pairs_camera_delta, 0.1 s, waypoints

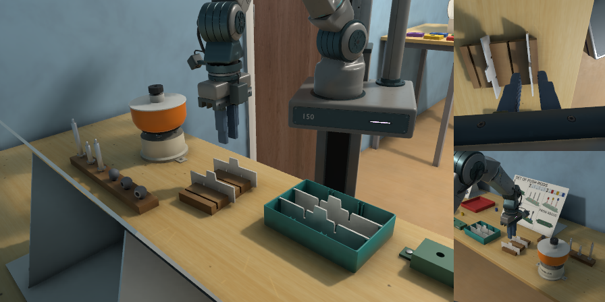R 3 -33 774, 6 90 42, 65 -36 67, 21. Camera 410, -5 -90 -43

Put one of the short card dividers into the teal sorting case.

position x=+5 y=+10 z=+1 rotation rx=+0.3 ry=+0.8 rz=+0.5
